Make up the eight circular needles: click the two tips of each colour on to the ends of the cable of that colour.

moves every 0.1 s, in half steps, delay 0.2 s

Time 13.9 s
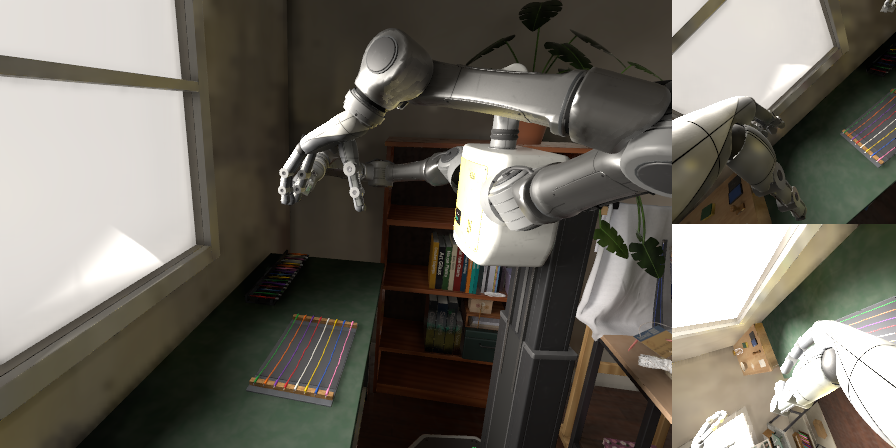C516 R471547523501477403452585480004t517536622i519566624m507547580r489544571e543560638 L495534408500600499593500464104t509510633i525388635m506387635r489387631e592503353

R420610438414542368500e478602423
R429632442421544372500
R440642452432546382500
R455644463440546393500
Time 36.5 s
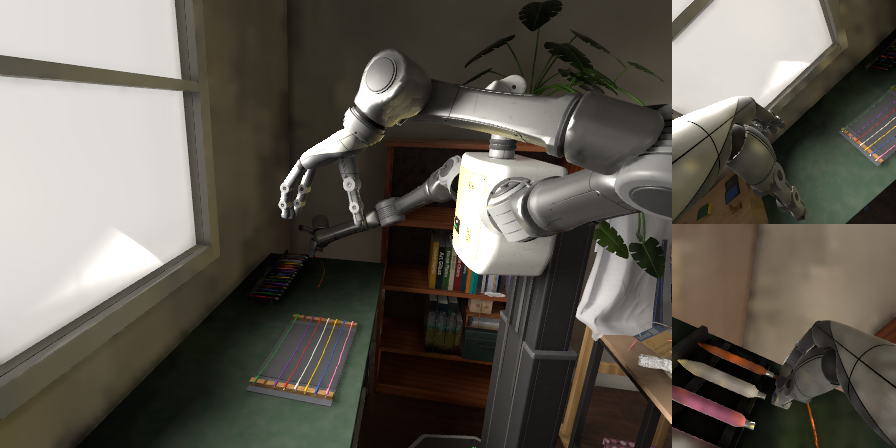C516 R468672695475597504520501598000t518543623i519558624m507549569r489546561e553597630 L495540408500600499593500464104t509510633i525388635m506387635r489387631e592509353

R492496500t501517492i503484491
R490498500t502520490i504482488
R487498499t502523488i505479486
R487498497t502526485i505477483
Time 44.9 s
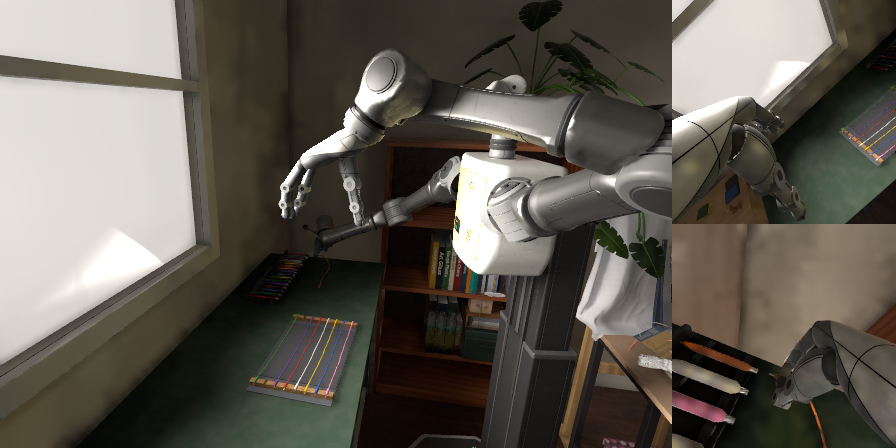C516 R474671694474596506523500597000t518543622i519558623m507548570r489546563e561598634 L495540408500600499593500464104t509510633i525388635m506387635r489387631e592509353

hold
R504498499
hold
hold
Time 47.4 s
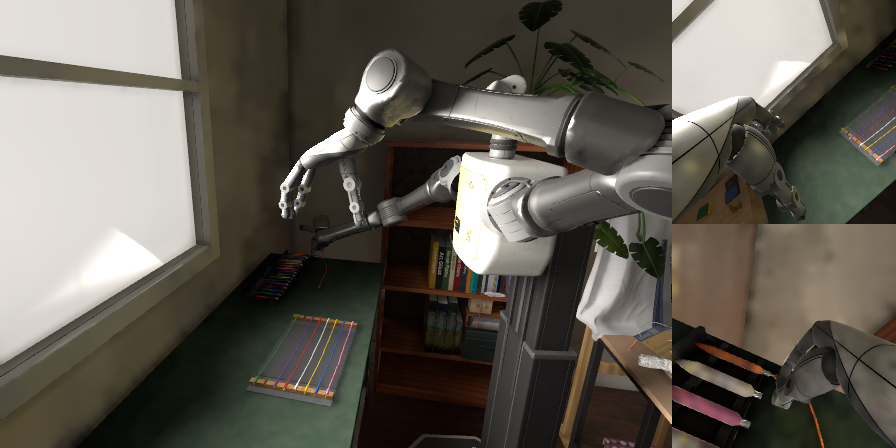C516 R470671695475597505520500598000t518543622i519558624m507549569r489546562e555597631 L495540408500600500593500464104t509510633i525388635m506387635r489387631e592509353

R490498502t504531481
R488498501t504531481i506473479m500500499
R484498502t504531481
R484498502t504531481
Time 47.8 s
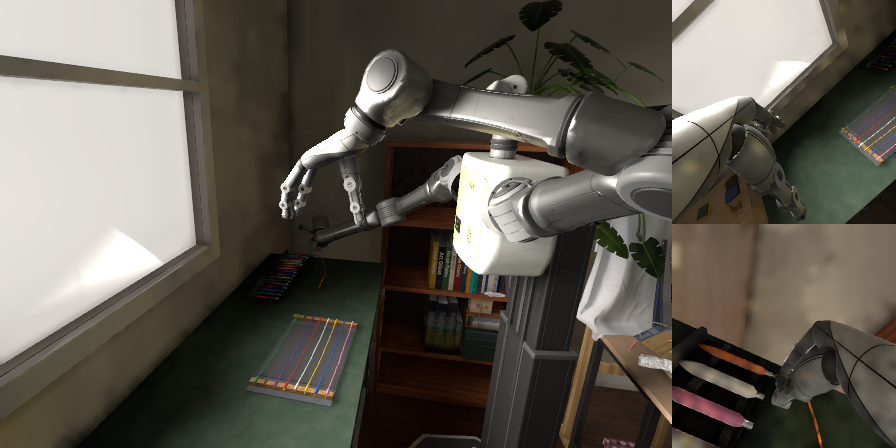C516 R469671695475597505520500598000t518543623i520558624m507549568r489547561e553597630 L495540408500600500593500464104t509510633i525388635m506387635r489387631e592509353

R486498501t504531481
Rt504531482
Rt504531482
Rt504531482
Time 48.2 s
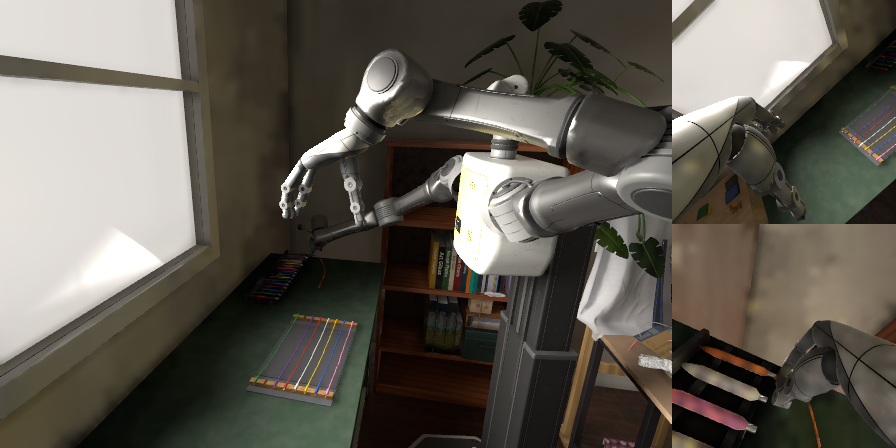C516 R468671696475597505520500598000t518543623i520558624m507549568r489547561e551597628 L496540408500600500593500464104t509510633i525388635m506387635r489387631e592510353

Rt504531482
R489500498t504531482
R497500497t504531482
R507500494t503524487i505478485
R509500496t501508497i502492496
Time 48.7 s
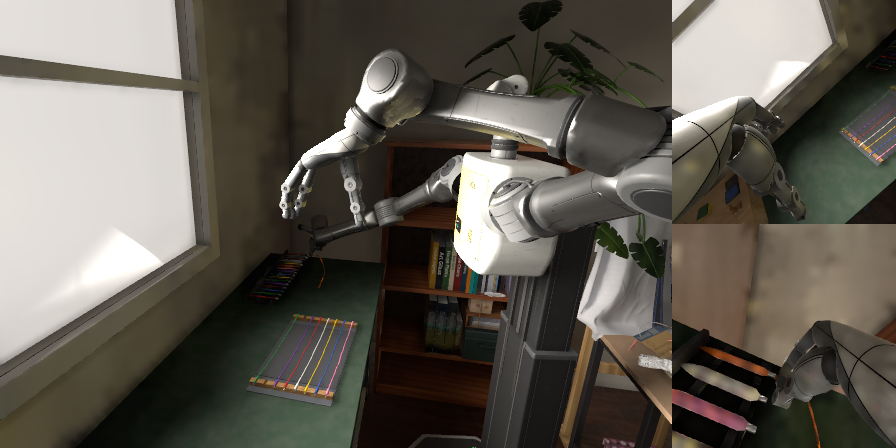C516 R468671695475597505520500598000t518544623i520558624m507549568r489547561e551597628 L495540408500600500593500464104t509510633i525388635m506387635r489387631e591510353

Rt500499500i500500499
Ri500501500
Rt500498499
Ri500501500
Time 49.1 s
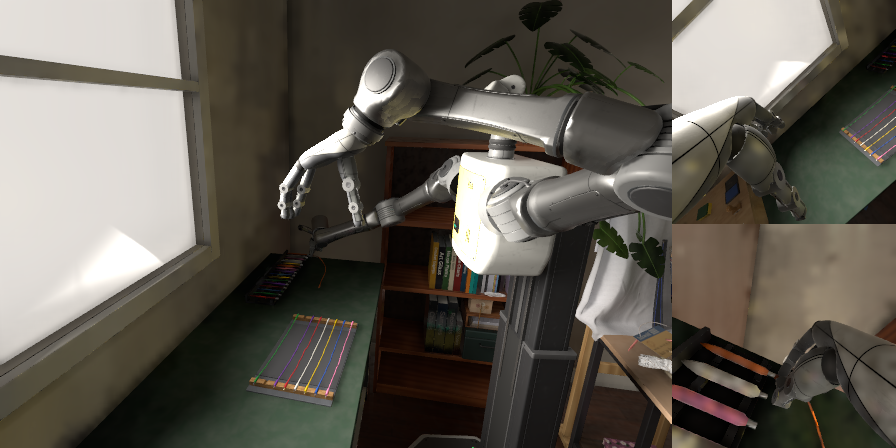C516 R468672695475597505519500598000t518543623i520558623m507549568r489547561e554598630 L495540408500600499593500464104t509510633i525388635m506387635r489387631e592509353

Rt499497500i499503500
Rt499494500i499506500m500499504r500499503
Rm500499506r500499505
Rm500500506r500499506
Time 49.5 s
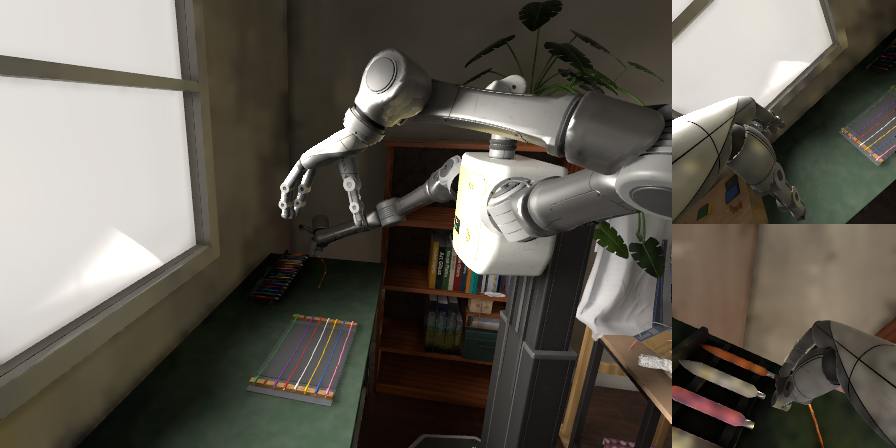C516 R469672695475597505520500598000t518541622i519561624m507549568r489547561e554598630 L495540408500600499593500464104t509510633i525388635m506387635r489387631e592509353

R502494500m499500507r500499506
R502486500i500501500m499500506r500498505e500490508
R503476497m500500502r500498504
R508472492m500500502r500499502
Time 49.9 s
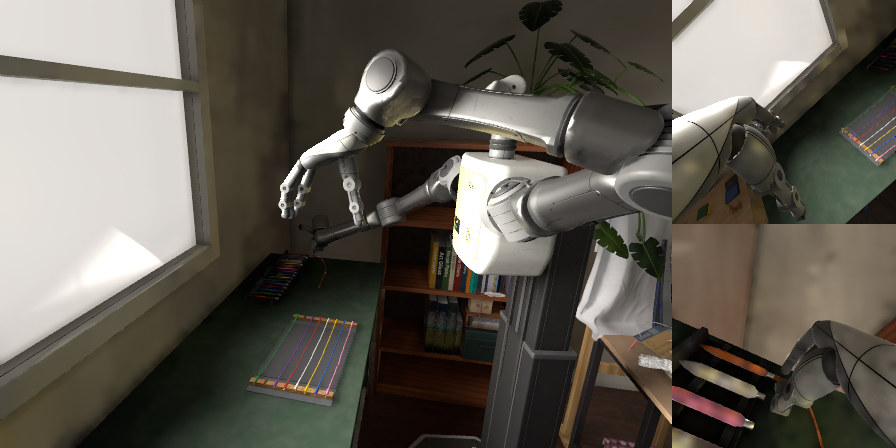C516 R469671695475597505520500598004t517536622i519565624m507547576r489545568e554598630 L495540408500600499593500464104t509510633i525388635m506387635r489387631e592509353

R513472487500496500500m500500502
R520472471500478500500
R525470455500456502500
R525472441499444502500
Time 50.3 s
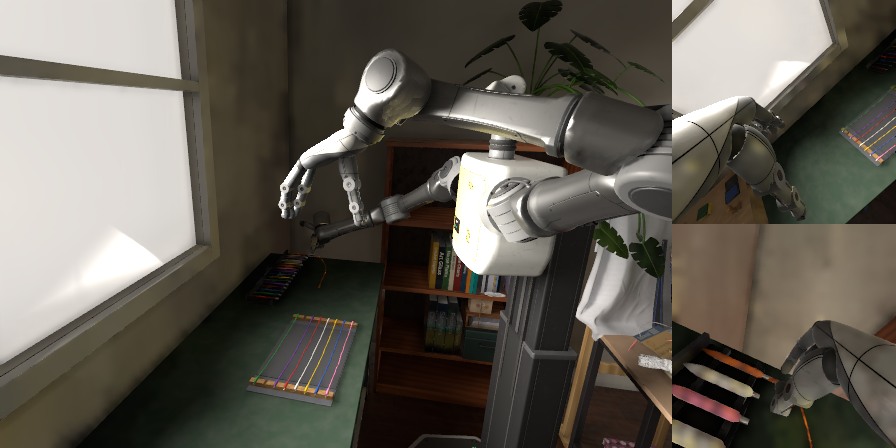C516 R470666693475597505516500599004t517536622i519566624m507547579r489543571e559595635 L495540408500600500593500464104t509510633i525388635m506387635r489387631e592509353

R523478431497438503500e582462545
R520486426497434503500e570458537
R517492424497434503500e558458530
R513494425497434503500
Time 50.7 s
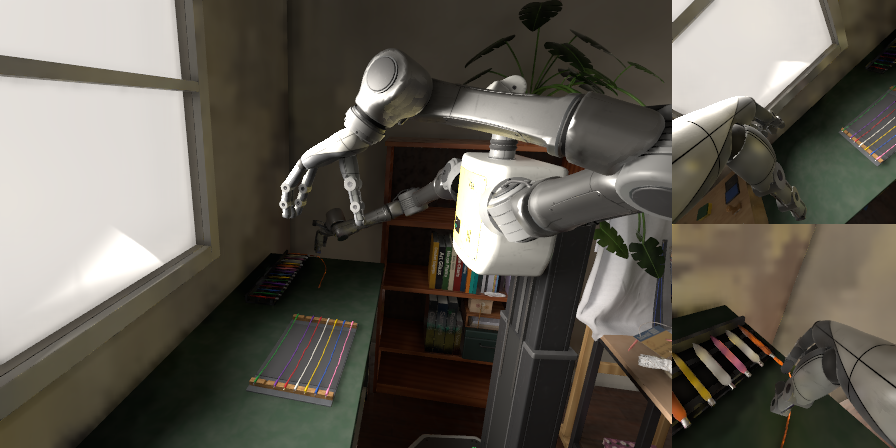C516 R475661679474596494475499597004t517536622i519566624m507547580r489543571e579589645 L495540409500600500593500464104t509510633i525388635m506387635r489387631e592510353

R513496425497434503500
R513498423497434503500
R511500424497436503500
R509502424496436501500
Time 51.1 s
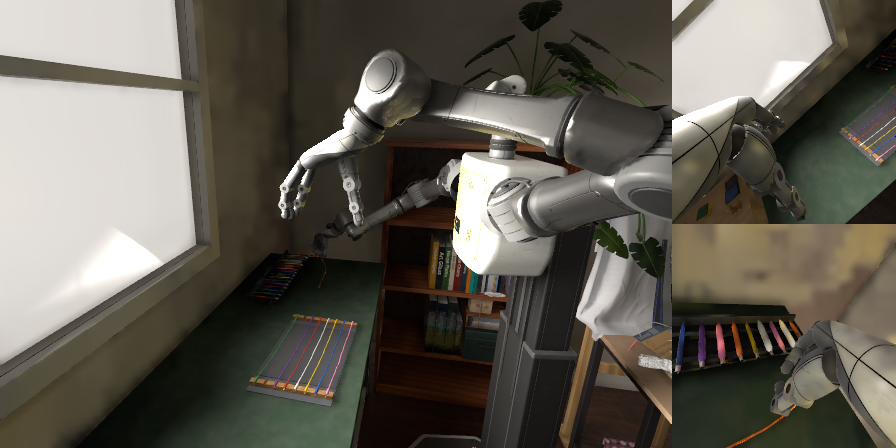C516 R478660662479596481432500573004t517536622i519566624m507547580r489543571e589581651 L495540408500600500593500464104t509510633i525388635m506387635r489387631e592510353

R509504424494434501500
R507506424494436501500
R508510428496440501500
R510510436498450500500
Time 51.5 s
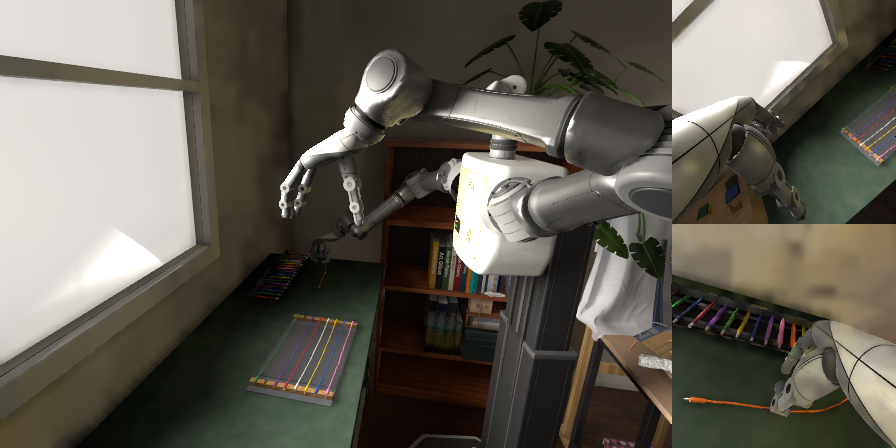C516 R480661645490595471406500533004t517536622i519566624m507547580r489543571e587571654 L495540408500600499593500464104t509510633i525388635m506387635r489387631e592510353

R510510444498464500500
R510510455498478500500
R508508465
R507506478
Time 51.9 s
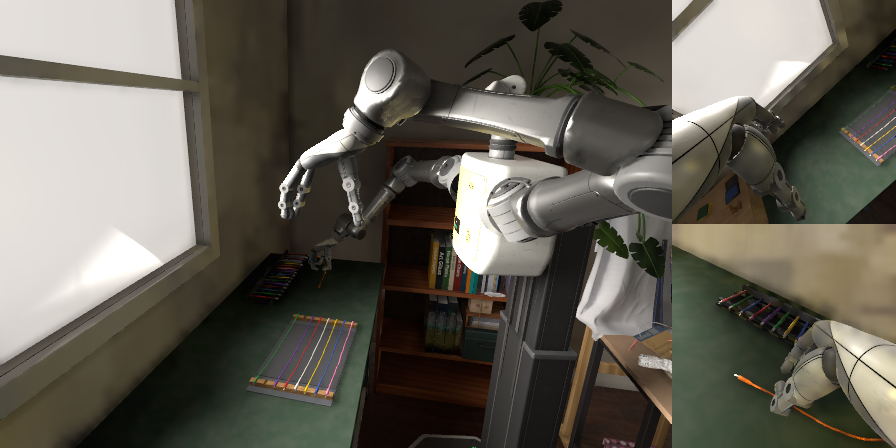C516 R482664631500595468400500501004t517536622i519566624m507547580r489543571e573558653 L495540408500600499593500464104t509510633i525388635m506387635r489387631e592510353

R506502490
hold
hold
hold
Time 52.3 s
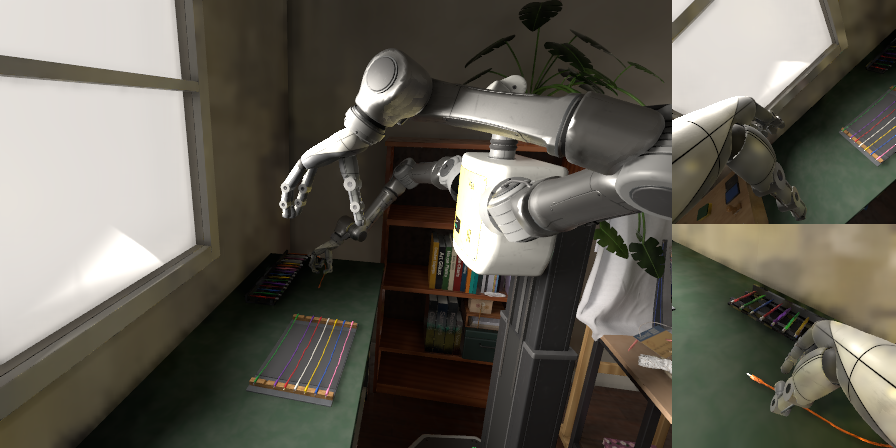C516 R483665628501595467400500499004t517536622i519566624m507547580r489543571e574561653 L495540409500600499593500464104t509510633i525388635m506387635r489387631e592509353

hold
R500512482500504500500
R498524466502510500500
R498530464504512501500
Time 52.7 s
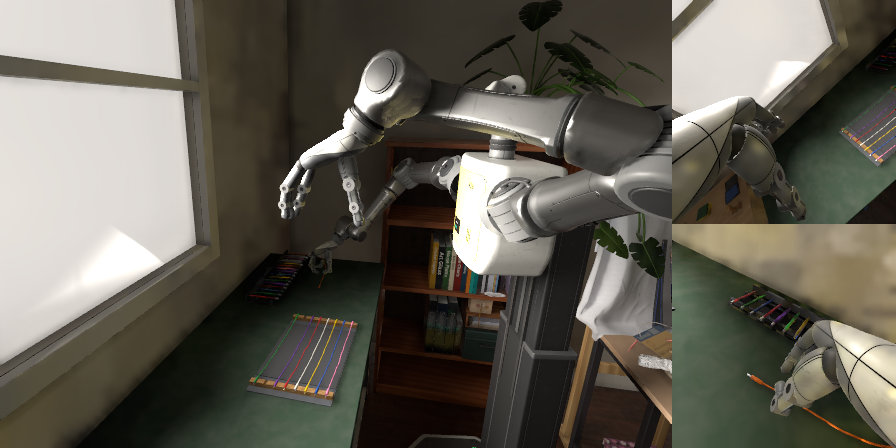C516 R483666628501595467400500499004t517536622i519566624m507547580r489543571e574560653 L495540408500600500593500464104t509510633i525388635m506387635r489387631e592510353

R497528468502512501500
R498526474502512501500
R500524482502512501500
R502520489
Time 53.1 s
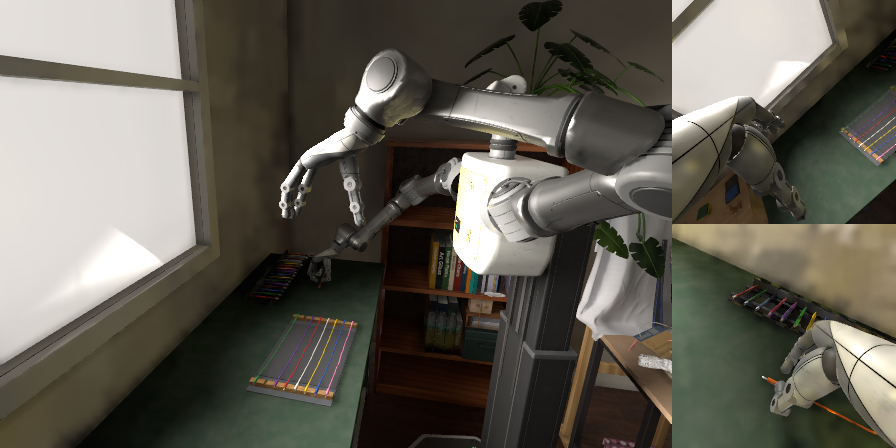C516 R482672620498595469400501508004t517536622i519566624m507547580r489543571e581578651 L495540408500600499593500464104t509510633i525388635m506387635r489387631e592510353

R501514496
hold
hold
Rt500501500i499499500
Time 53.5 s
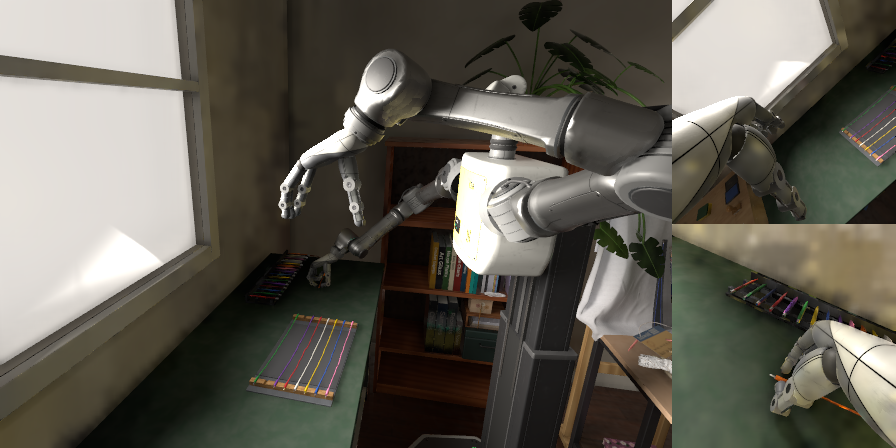C516 R481676618496595470401500512004t517536622i519566623m507547580r489543571e584586648 L495540408500600500593500464104t509510633i525388635m506387635r489387631e592510353

Rt501505500i500496500
hold
Rt501505500i501496500
Rt501505500i501496500
Ri500496500
R502500500t501504500i500496500
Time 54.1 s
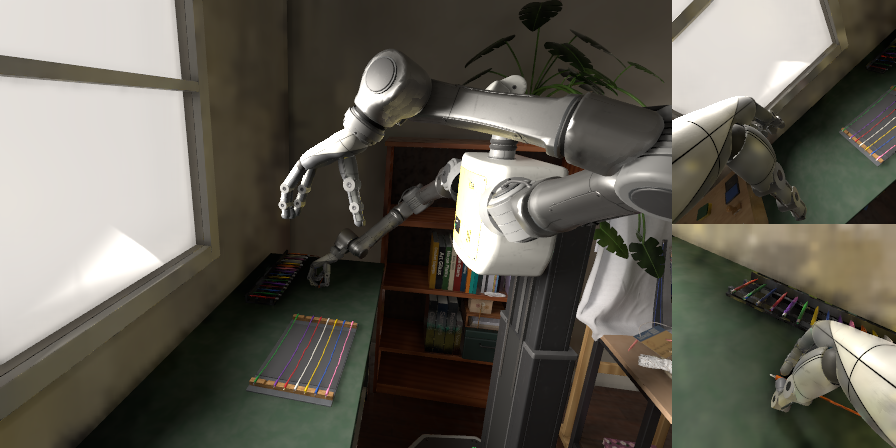C516 R481676618496595470401500512000t518541622i519562623m507547580r489543571e584586648 L495540408500600500593500464104t509510633i525388635m506387635r489387631e592510353

Rt500501499i500499499
Rt500504498i500496498m500500498r500500498
Rt500504498m500500497r500500497
R502498500t500505499m500500496r500500497
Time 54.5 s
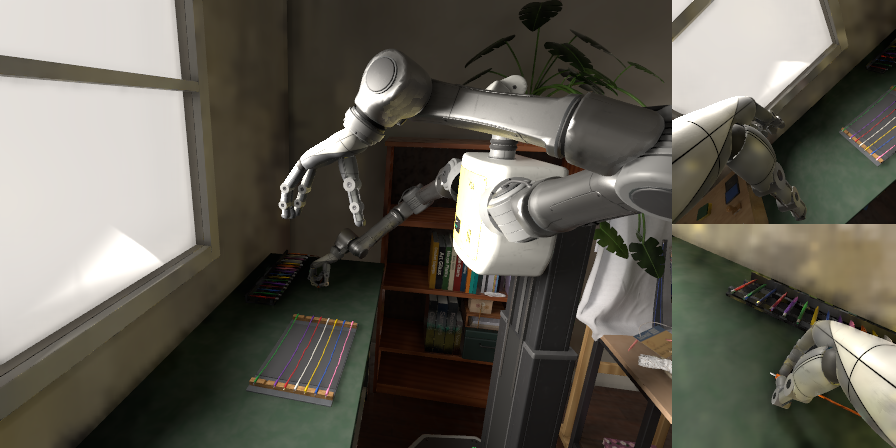C516 R481676618496595470401500512000t518543622i519560624m507547580r489543571e584586648 L495540408500600500593500464104t509510633i525388635m506387635r489387631e592510353

R502492500t500505499m500500497r500500497
R502484500t500504499i501497499m500500497r500501498
R502474500t500505498i501495498r500501498
R502470500t500505498m500500497r500501498
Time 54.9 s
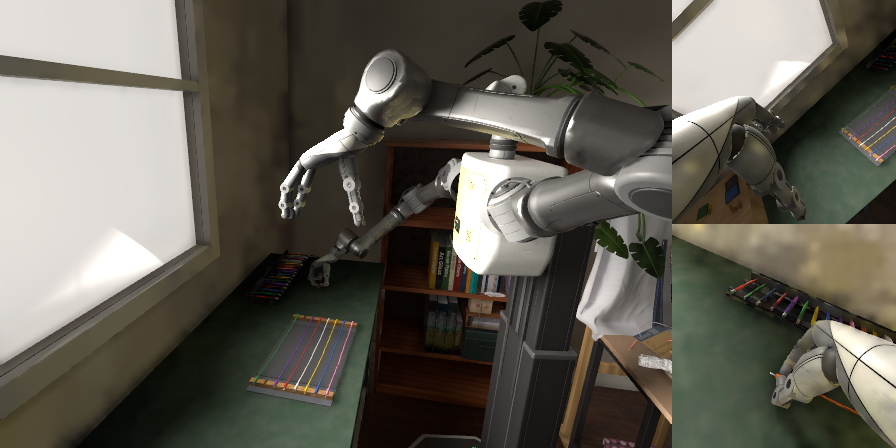C516 R482676618497595470401500512000t519544622i519559623m507547576r489543567e584586648 L495540408500600500593500464104t509510633i525388635m506387635r489387631e592510353

R502478500t500504498i500496498m500500497r500501497
Rt500505498
Rt500505498m500500498
Rt500505498
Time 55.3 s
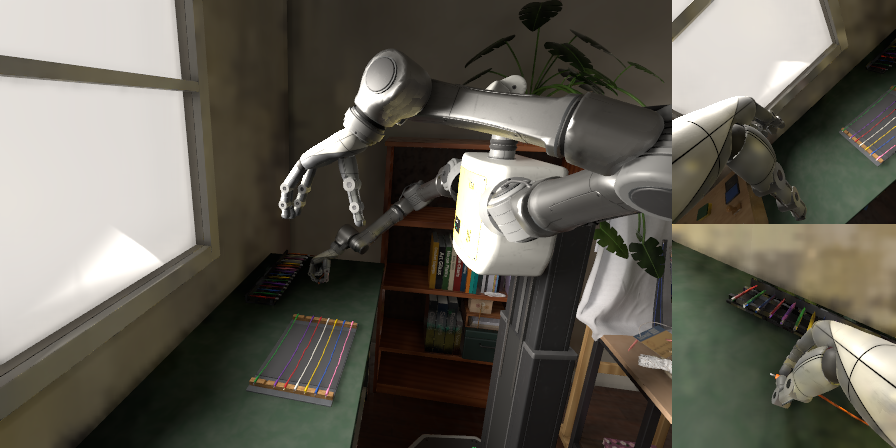C516 R482671618497595470401500512000t519544622i519559623m507547572r489545565e585583649 L495540408500600500593500464104t509510633i525388635m506387635r489387631e592510353

hold
hold
R506488507500512500500
R509476514502524500500
R513470520502538500500t500505498r500500499
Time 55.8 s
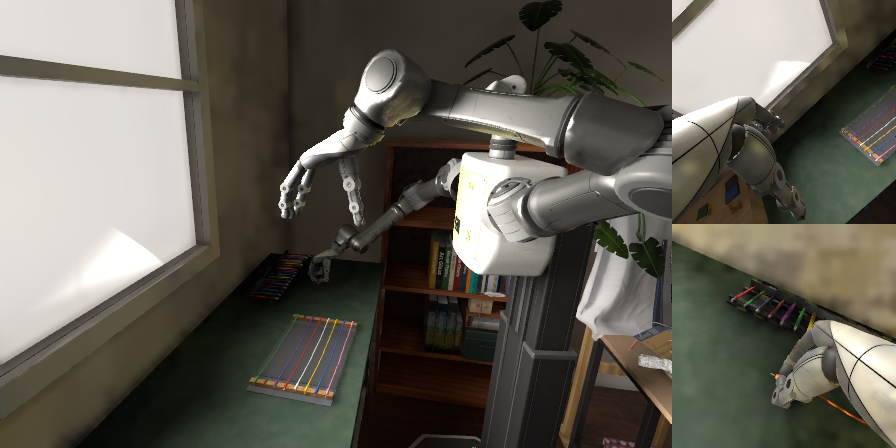C516 R482671618496595470401500513000t519544622i519559623m507547571r489545563e586583649 L495540408500600499593500464104t509510633i525388635m506387635r489387631e592510353

R514468525502550500500t500506498i501495498m500501499r500501498
R516470533502558500500t500507497i501494497m500501498e540538485
R517472539502562500500t500508497i501493497r500501498
R516480542502564500500t500509496i501492496
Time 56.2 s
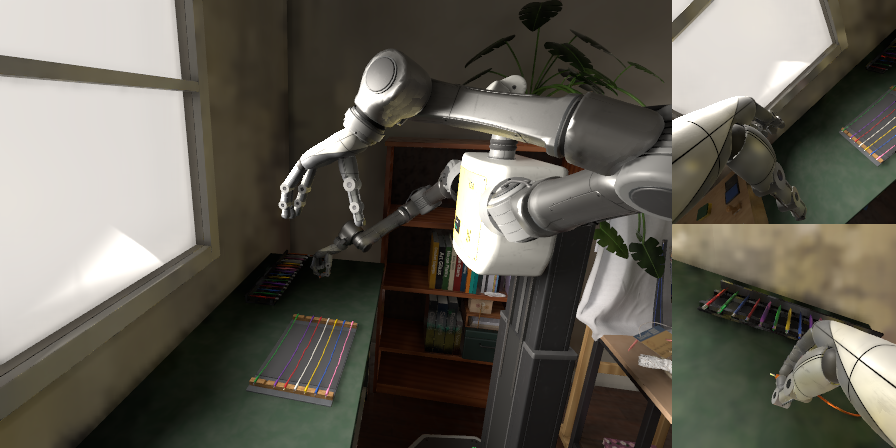C516 R483665623489596473408501538000t519544622i519559623m507548570r489545562e594589648 L495540408500600500593500464104t509510633i525388635m506387635r489387631e592510353

R514486544502564500500t501510496i502491496m500500499
R511494547502566500500t500510495
R509500549501566498500t500511495e479544470
R505508548501564498500t500510495e464542469
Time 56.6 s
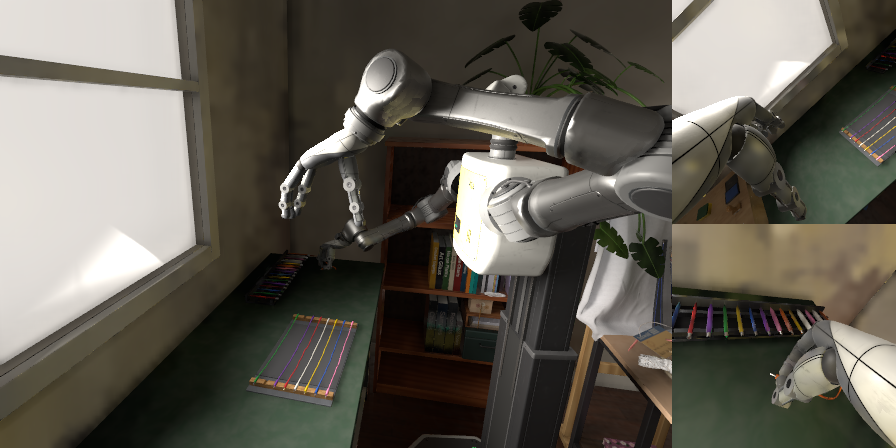C516 R486660632478596481435500576000t519544623i519559623m507548568r489546560e599597644 L495540408500600500593500464104t509510633i525388635m506387635r489387631e592510353

R498514546503564497500t500510495e452546462
R489520542503564497500t500510495e436550455
R479526536501564498500t500510495e423544450
R463536533501554498500t500510495
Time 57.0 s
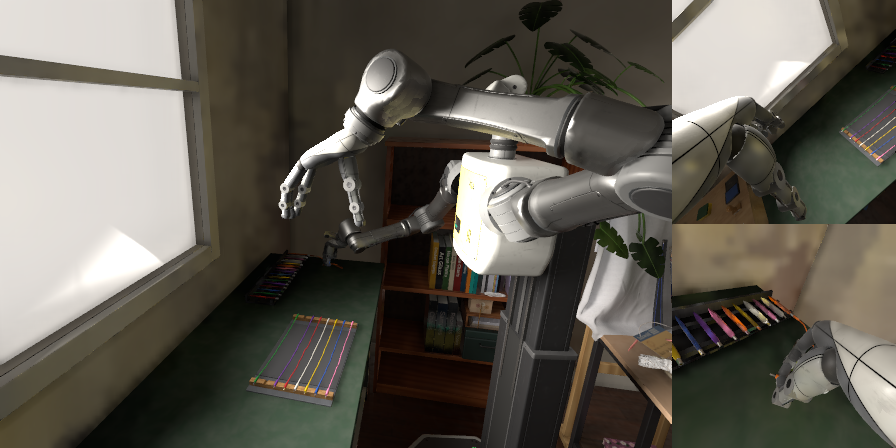C516 R487662644473596494479501598000t519544622i520559624m507548568r489546560e594607637 L495540408500600499593500464104t509510633i525388635m506387635r489387631e592510353

R446538531501542498500t500510495
R436530525501524498500t500510495
R435516519t500510495
R448502514t500510495
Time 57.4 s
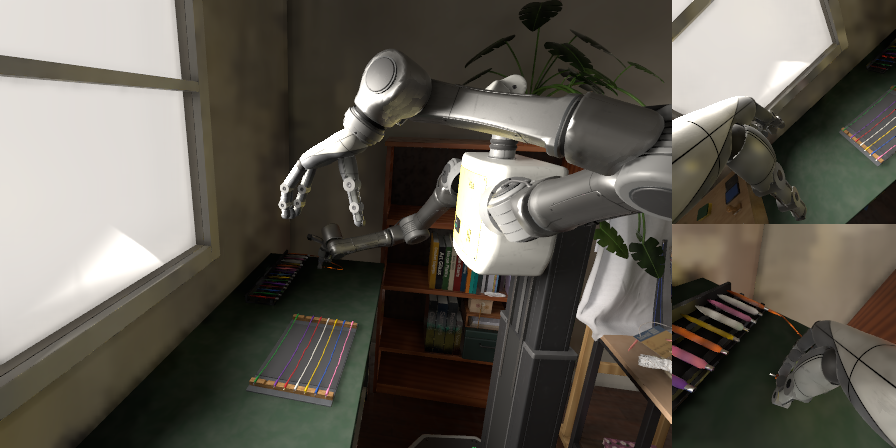C516 R479669652474597504519501598000t519544622i520559624m507548568r489546560e576614626 L495540408500600499593500464104t509510633i525388635m506387635r489387631e592509353

R464496506t500510495
R482496502t500510495
Rt500507497i500493497
R500498500t500505498i500496498
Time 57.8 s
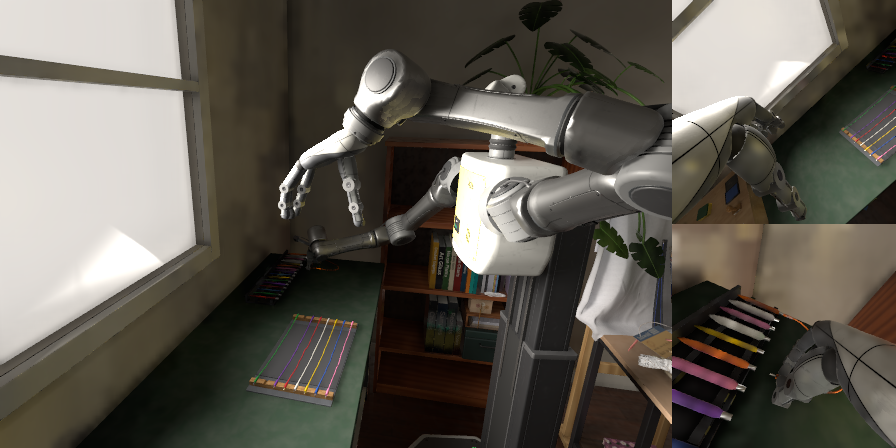C516 R468671656475597506522500597000t519544622i520559624m507548568r489546560e563613621 L495540408500600499593500464104t509510633i525388635m506387635r489387631e592509353

Rt500505498m500500501r500500501
Rt500505498m500500502
Rt500505498r500499502
R498498500
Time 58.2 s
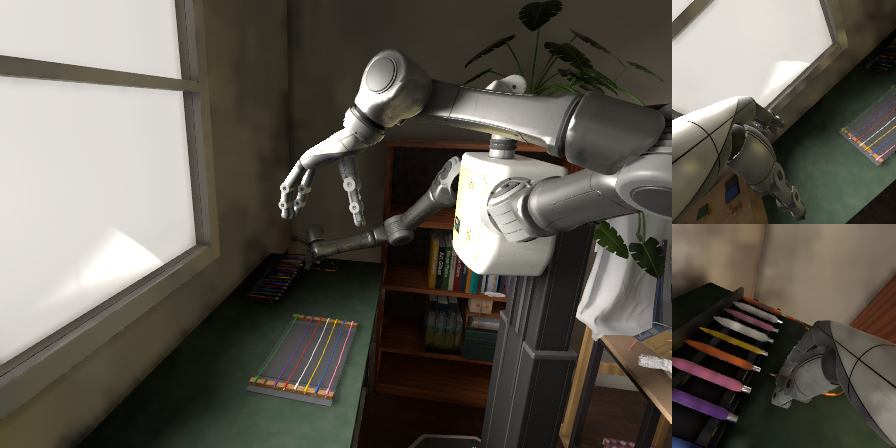C516 R467671656475597506522500598000t519544623i519559624m507548568r489546561e562613621 L495540408500600500593500464104t509510633i525388635m506387635r489387631e592509353

R490498502t500505498
R488498501t500505498
R492498500t500505498
R496498501t500505498
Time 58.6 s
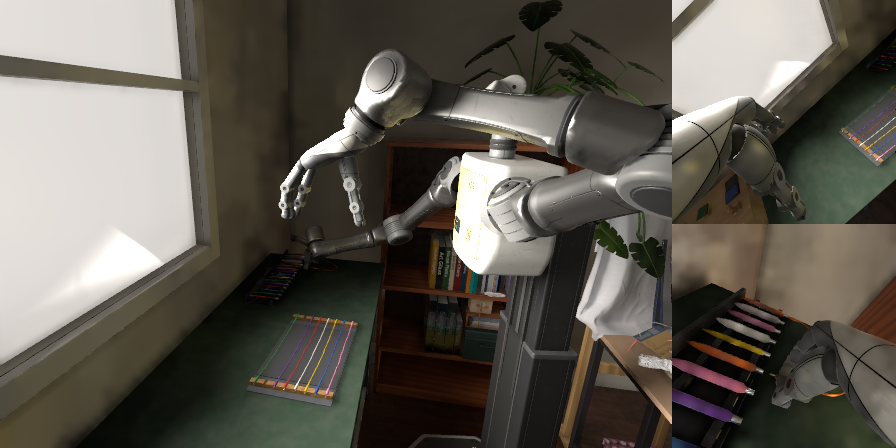C516 R465671656475597506522500598000t519544623i519559624m507548570r489545562e561613620 L495540408500600500593500464104t509510633i525388635m506387635r489387631e592509353

Rt500505498
Rt500505498
Rt500505498
Rt500505498
Rt500505498
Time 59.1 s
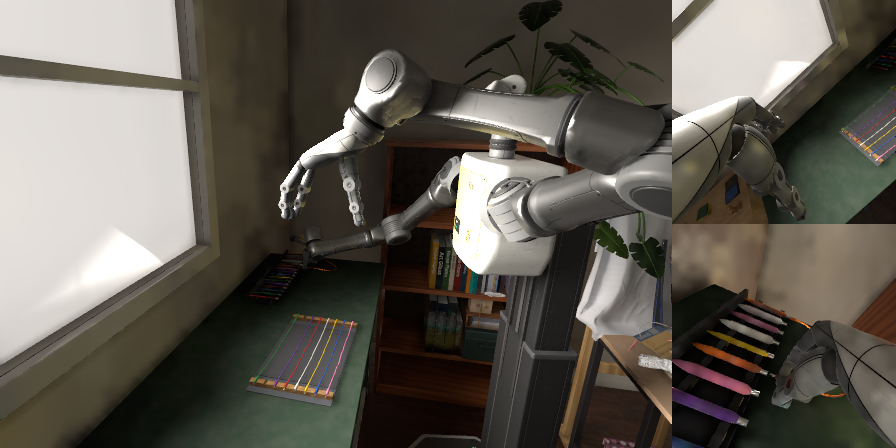C516 R464671656475597506522500598000t519544623i519559624m507548570r489545562e559612620 L495540408500600500593500464104t509510633i525388635m506387635r489387631e592509353

R498498500t500505498
R496498501t500505498
R494498501t500505498
R496498501t500505498
Rt500505498
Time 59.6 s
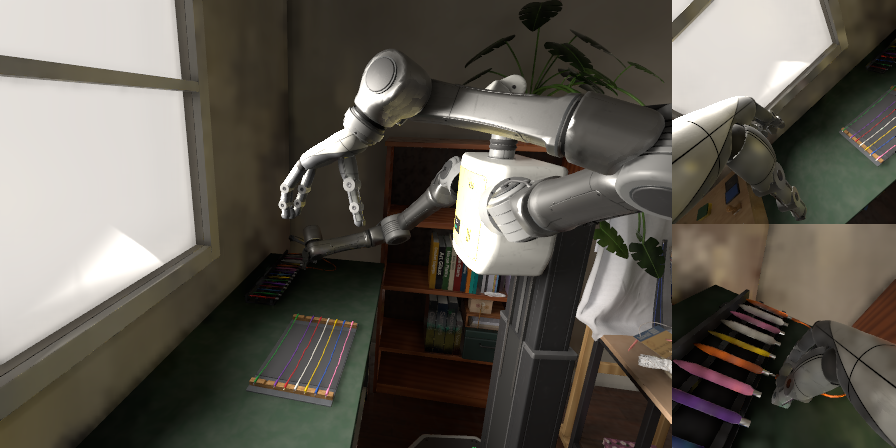C516 R463671656475597506522500598000t519544623i519559624m507548570r489545562e558612619 L495540408500600500593500464104t509510633i525388635m506387635r489387631e592509353

R500498500t500506498i501495498
Rt499505498i501496498
Rt499506498i501495498
Rt500511495i502490495m500499501
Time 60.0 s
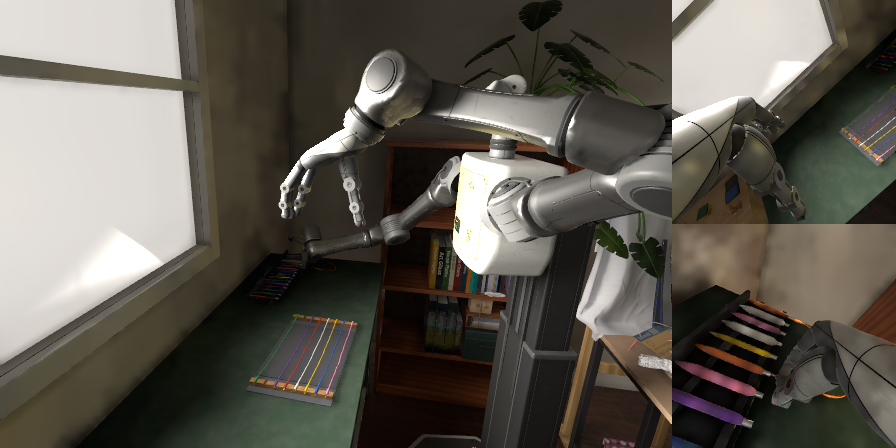C516 R463671656475597506522500598000t519544623i519559624m507548570r489545562e558612619 L495540408500600500593500464104t509510633i525388635m506387635r489387631e592509353

R498498500t501518491i503483490
R496498501t502526485i505476483
R494498501t503529482i505473480m500501499r500501499
R492498502t503531481i506472479m500501498r500501498
R490498502t503531481m500501498
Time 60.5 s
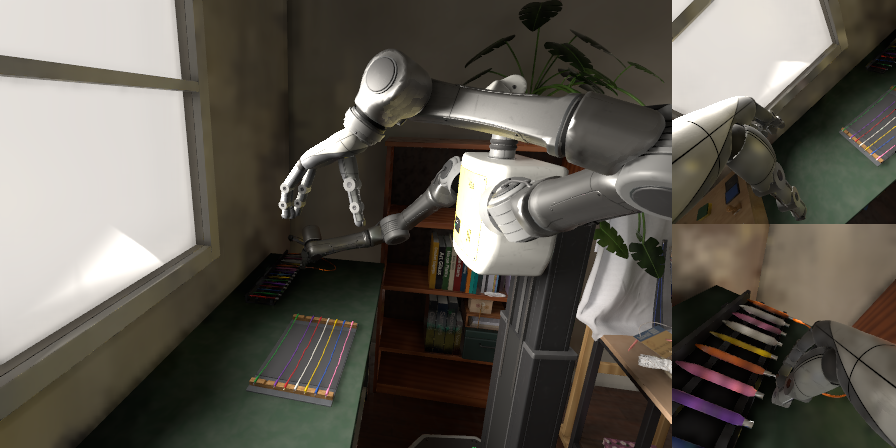C516 R462671656475597506522500598000t519544623i520559624m507547571r489545562e557612619 L495540408500600500593500464104t509510633i525388635m506387635r489387631e592509353

R486498503t503531481
R484498504t503531481m500500499
R482498504t503532481
R481498505t504531481e481490498
